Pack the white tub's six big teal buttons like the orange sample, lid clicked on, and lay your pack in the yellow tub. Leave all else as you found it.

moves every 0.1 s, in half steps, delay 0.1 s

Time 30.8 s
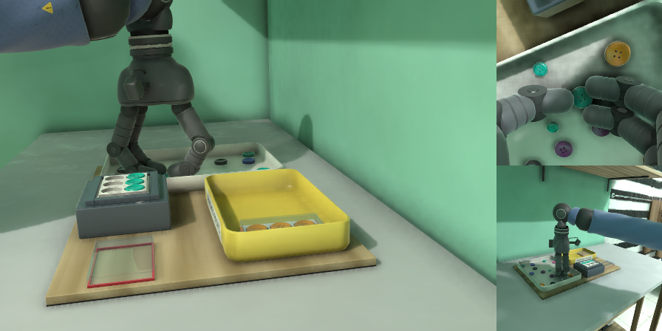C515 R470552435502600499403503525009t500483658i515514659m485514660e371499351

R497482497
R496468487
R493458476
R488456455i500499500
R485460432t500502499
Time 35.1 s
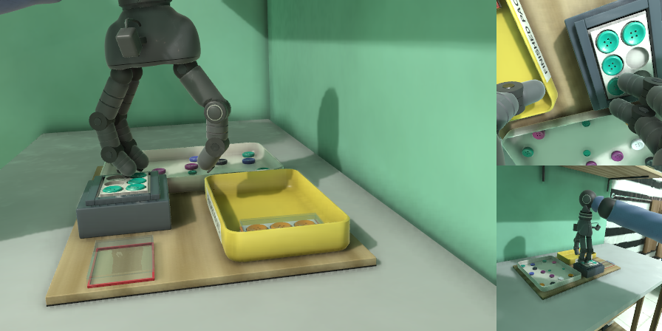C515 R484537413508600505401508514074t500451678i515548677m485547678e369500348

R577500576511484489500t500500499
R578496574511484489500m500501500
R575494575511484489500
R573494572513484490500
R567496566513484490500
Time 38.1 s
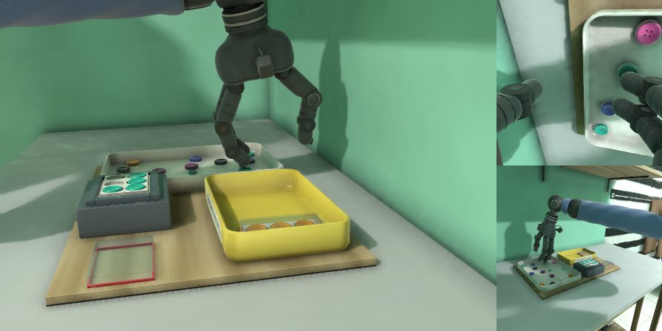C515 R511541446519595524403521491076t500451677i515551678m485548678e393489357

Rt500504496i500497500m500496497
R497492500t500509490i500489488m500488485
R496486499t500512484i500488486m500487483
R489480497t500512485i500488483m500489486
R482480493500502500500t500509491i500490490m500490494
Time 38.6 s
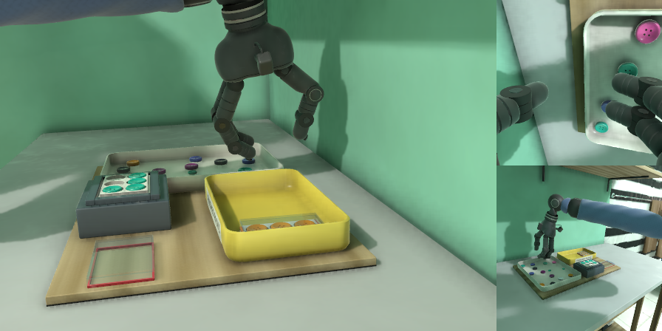C515 R511540446519595524403522491052t500462665i515538667m485535663e392490358

R474486492497514503500i500490495m500490498
R472490492493530507500i500490499m500488500
R472496492490546510500t500502500i500489500m500495500
R473504490489558511500t500505500i500495500m500495500
R477514492489562514500t500507500i500495500m500497500
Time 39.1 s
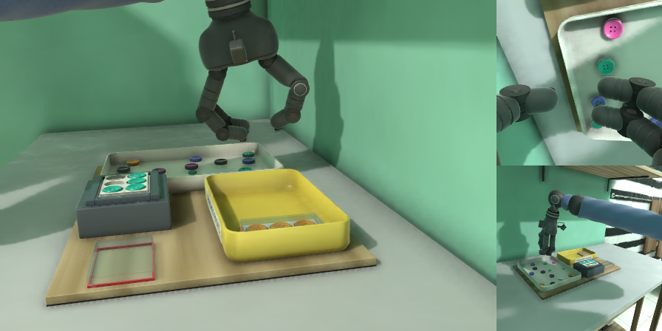C515 R504538443518598512404515523029t500470659i515522660m485522660e391491355

R483520494490562516500t500505500
R487520499493562518500t500504500
R494518500496560518500t500504500
R497514500496550516500t500500499m500499500
R497508500497536511500t500501499i500498499m500498499
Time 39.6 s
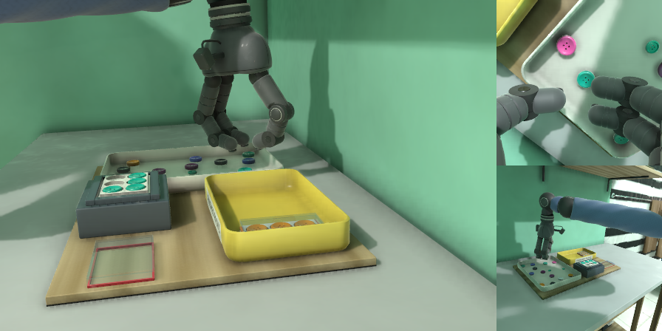C515 R501544442506600499427505568020t500477659i515520660m485520660e397487360

R497502500499520504500i500499500m500499500
Rt500503499i500498499m500498499
R499496499500500500500t500502500i500501500m500501500
Rt500502501
hold
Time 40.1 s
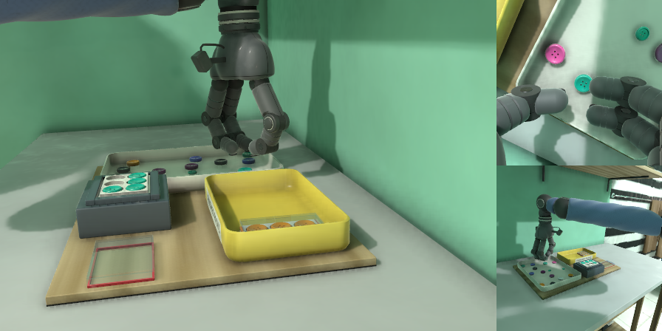C515 R501545442502600498436503577017t500479658i515519660m485518660e397486362

R497498503500498500500
R494504500500490500500
R492512500499482499500
R492518500499486499500
R497522500
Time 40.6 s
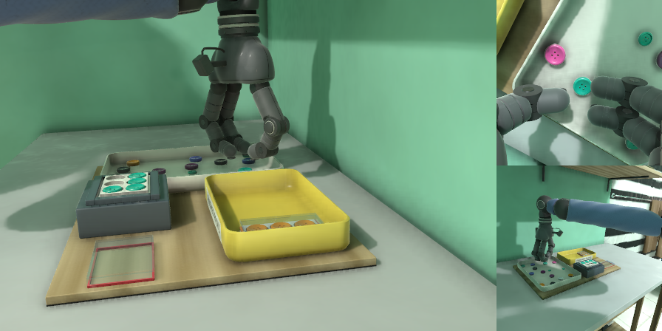C515 R500547442502600498429503571018t500479659i515520660m485519660e397486361

R499520499
R497514500
R497506500
hold
hold
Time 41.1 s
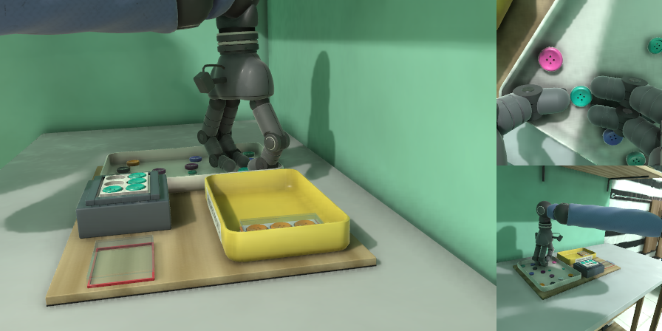C515 R500552442502600498429503570018t500479659i515520660m485519660e397486361

hold
Rt500504500i500496500m500496500
Rt500505500i500495500m500495500
hold
Rt500499500i500499500m500500501
Rt500501498i500499499m500499499
Rt500502498i500498499m500498499
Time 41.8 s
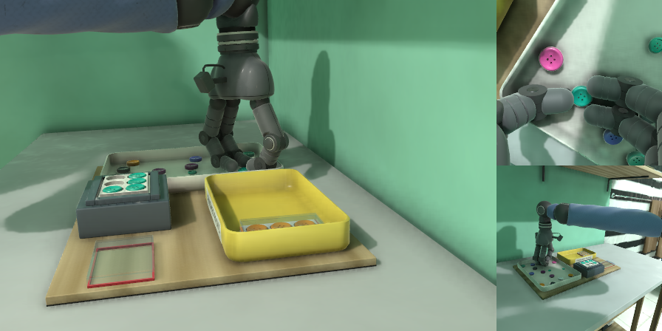C515 R500552442502600498429503570011t500483659i515516660m485516660e397486361

hold
hold
R496490499
R493480496i500498499
R483470486
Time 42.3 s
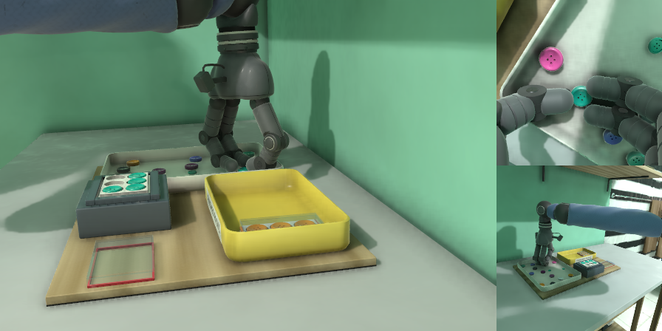C515 R500550442502600498429503570010t500483658i515516660m485515660e396487361

R473466473
R457468455
R445470442500498500500
R436478434500496500500e446536449
R436484431499496501500e445534448
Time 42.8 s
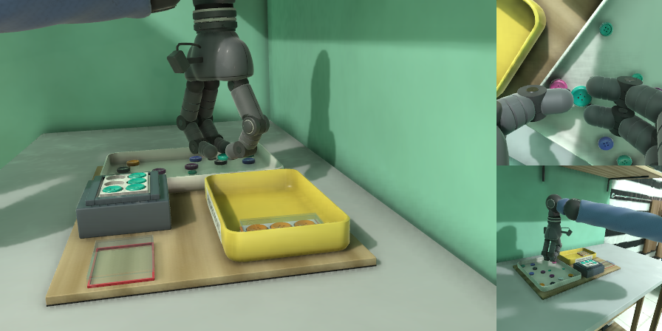C515 R490543430503600498428503569010t500483658i515516660m485515660e384495350

R435488430499496501500e445530451
R435488430499496501500e440526452
R433488431499496501500e439524454
R433488431499496501500e440522455
R439490437499496501500
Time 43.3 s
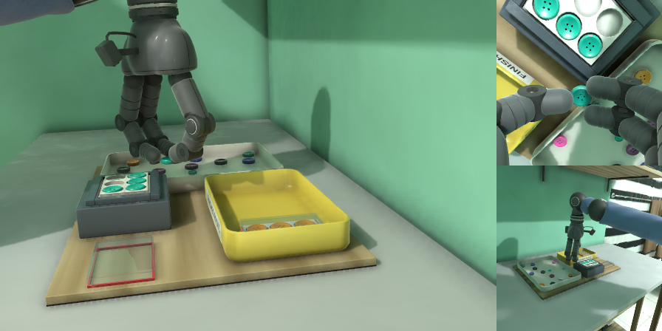C515 R471539409503600499425503566010t500483658i515516660m485515660e366503335

R449494447499496501500
R459498459499496501500
R472502472499496501500
R486500486
hold
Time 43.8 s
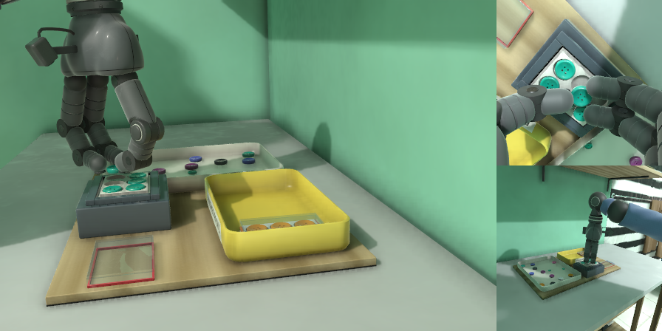C515 R462539399503600499423503564010t500483658i515516660m485515660e356506329

hold
hold
R497504503
R497510503
R497508500
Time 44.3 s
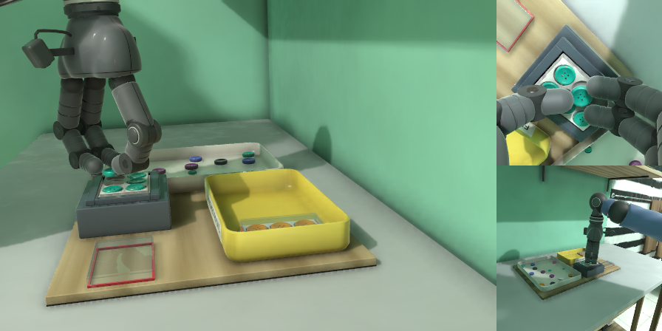C515 R462541399503600499423503564010t500483658i515516660m485515660e356506329

R497504500
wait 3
Rt500501500i500499500m500499500
Rt500501500i500499500m500499500
Rt500498500i500502500m500502500
Rt500497500i500503500m500503500
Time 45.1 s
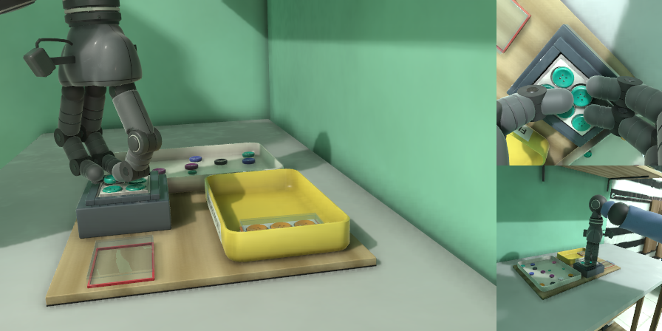C515 R462541399503600499423503564010t500483658i515516660m485515660e355506329

hold
Rt500498500i500503500m500503500
hold
Rt500499500
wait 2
R509492514t500496500i500504500m500504500
R521488530t500488501i500512500m500512500
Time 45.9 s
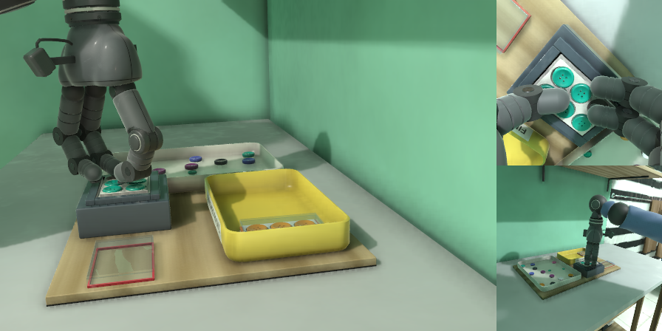C515 R462541399502600499423503564018t500479658i515520660m485519660e357506329

R533488546497494500500t500483505i500520509m500520509
R543492562494486500500t500481514i500525518m500525518
R554492573492480500500t500482516
R558492580490474499500t500488512
R560496582490472496500
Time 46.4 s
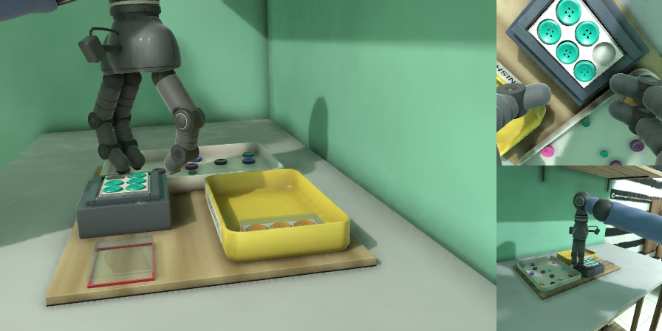C515 R476540418503600492414506551072t500453674i515548677m485548677e376500341

R561492583490472496500t500498502
R560492584491472497500
R558492583493472496500t500499500
R558492583493472496500
R560492584491472494500
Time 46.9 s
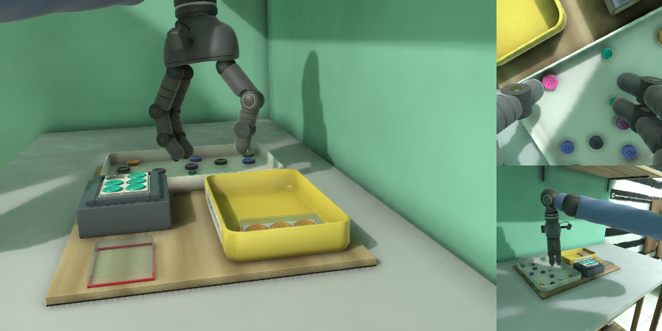C515 R491539438508598484405512529075t500451677i515548678m485548678e399487357

R560492584491472494500
R557492582494472494500
R551492576494472494500
R544492566494472492500
R533492549496476493500
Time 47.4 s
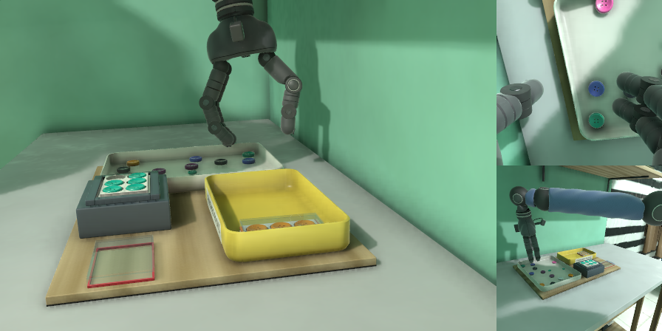C515 R509538462518596478402519499075t500450677i515548678m485548678e418468373

R521494532499482496500
R510496518
hold
hold
hold
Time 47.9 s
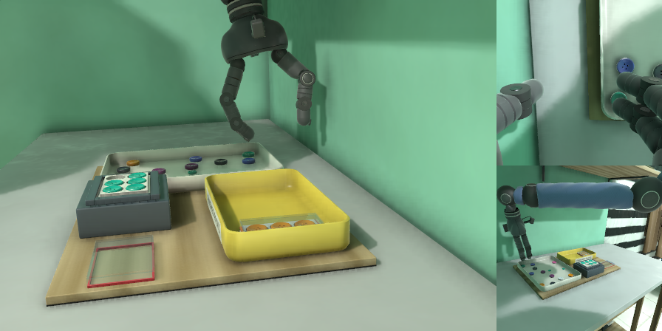C515 R512537467522595479402520492075t500450677i515548678m485548678e421463376

hold
hold
R496508501499498499500
R496520501
R496522501e500494508
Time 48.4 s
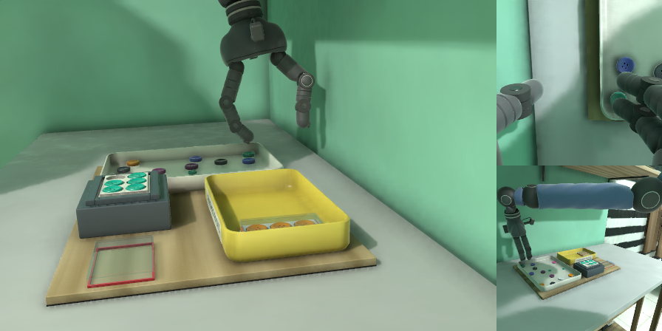C515 R512540467522595479403521491075t500450677i515548678m485548678e421463377

R497518500501500499500
R497510500
R496504499
R490504493
R484502485m500503501
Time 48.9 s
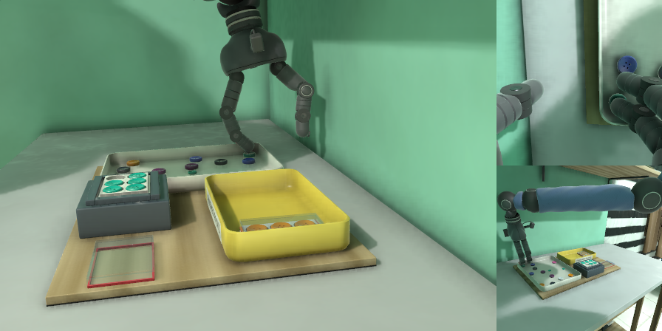C515 R511543467522595480403521491073t500450677i515548678m485545677e420464376

R479502479
R476502476m500505501
R477502472m500506501
R481502470m500506501
R487502468m500507501
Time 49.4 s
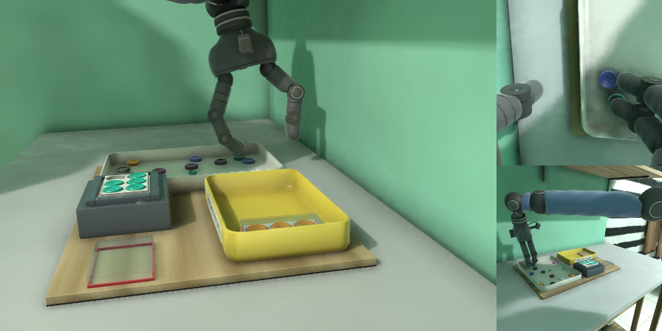C515 R507543460523595480403521491074t500450677i515548678m485546678e416472368

R493504465
R496504465m500506501
R497504466m500506502
R496504465
R496504465m500506502
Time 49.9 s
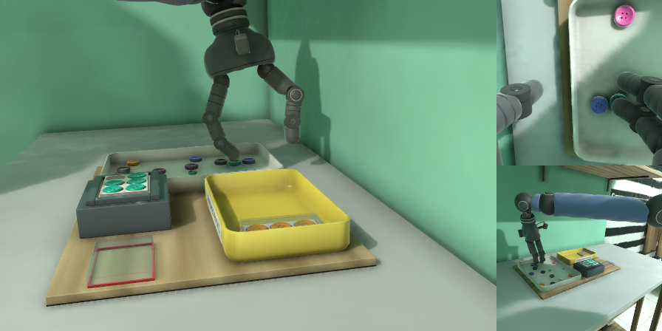C515 R506542451522595480403521491075t500450677i515548678m485548678e414476361

R496504465
R496504465
R497506469
R497504475
R496498484
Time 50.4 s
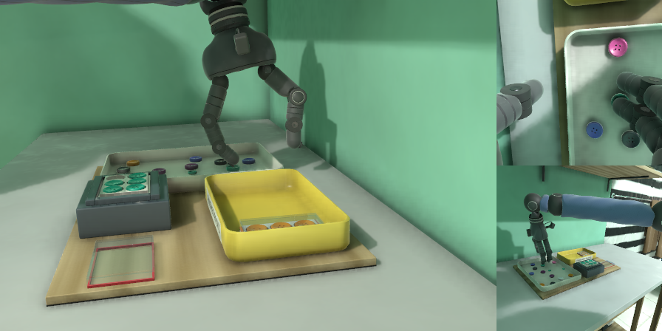C515 R506542443522596480403520491075t500450677i515548678m485549679e411480355

R496492493m500505500
R497492497
Rm500501499
Rm500497499
R497494500m500496500
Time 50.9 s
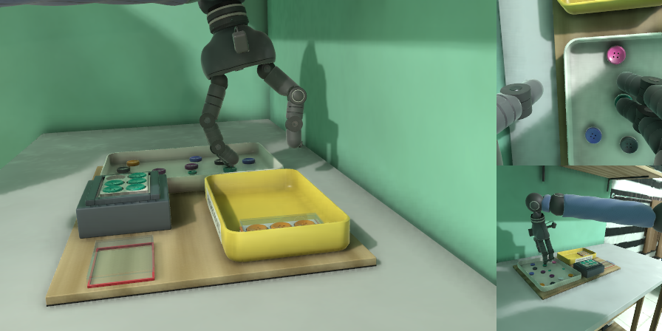C515 R506542443523595479403521491077t500450677i515548678m485552678e411480354

Rm500496500
hold
R492490500t500507492i500492490m500493493
R483476503t500511486i500488485m500488485
R465480507507512504500t500513483i500487484m500487483
